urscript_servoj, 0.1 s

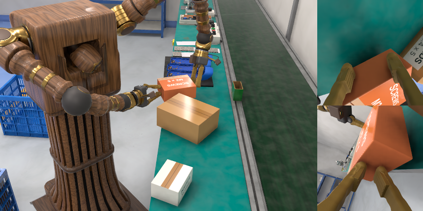R joints 71 -16 54 93 -61 30 -147, 183 315 69, -13 98 -13, 22 -10 -97, 15. L joints 141 37 -51 115 51 -44 -45, 247 486 77, 18 -39 -90, 85 -40 34, 56. Torso joints 347. Camera 1164 -498 772, -65 55 -52, 64 77 1
servoj([1.2309, -0.2753, 0.9442, 1.6161, -1.0701, 0.5170, -2.5688]) # right
rq_move(217) # right
servoj([2.4692, 0.6417, -0.8968, 2.0094, 0.8834, -0.7597, -0.7872]) # left
rq_move(112) # left
set_torso([0.347])

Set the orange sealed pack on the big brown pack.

servoj([1.3183, -0.3054, 0.9758, 1.6775, -0.8939, 0.5562, -2.6584]) # right
rq_move(215) # right
servoj([2.5057, 0.5580, -0.9365, 2.0378, 0.8331, -0.8431, -0.7465]) # left
